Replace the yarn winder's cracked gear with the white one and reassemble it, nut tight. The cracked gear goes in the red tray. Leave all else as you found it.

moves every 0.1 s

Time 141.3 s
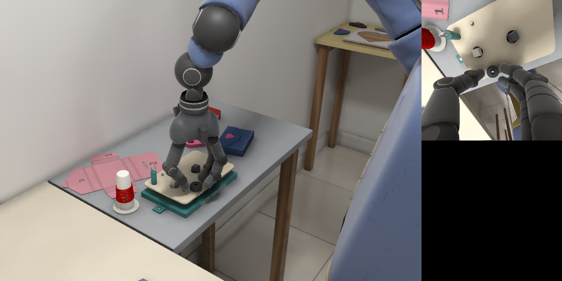C529 R492645464500600500585500553029t500474676i515525678m485525678e554491527

R501499498500449500500
R502499498500449500500e505491487
R502499499500449500500
R502499499500449500500e505491486
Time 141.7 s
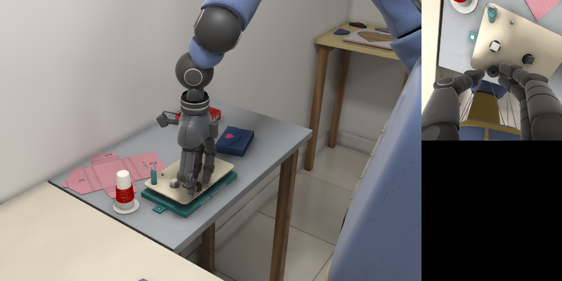C529 R492645464500600501526499597029t500474676i515525678m485525678e556487521

R502499499500449499500
R502498499500449499500e505491485
R501499499500449499500
R501499499500449500500e504492485
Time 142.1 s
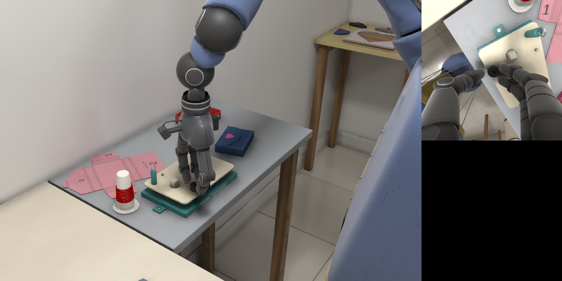C529 R493645464500600501453500588029t500474676i515525678m485525678e558483514

R501501500500450500500
R501502500499450500500e503494486
R501503500500455499500
R501504500500463500500
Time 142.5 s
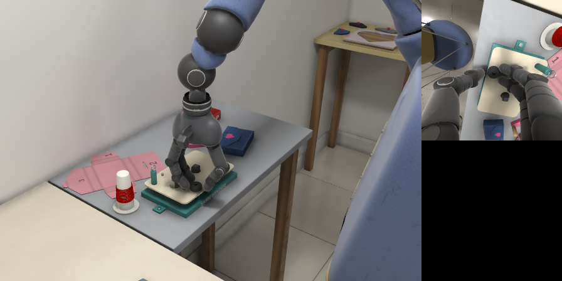C529 R493646464500600500407500536029t500474676i515525678m485525678e560480508

R500502499500478500500
R500500499
R500499499
hold
hold
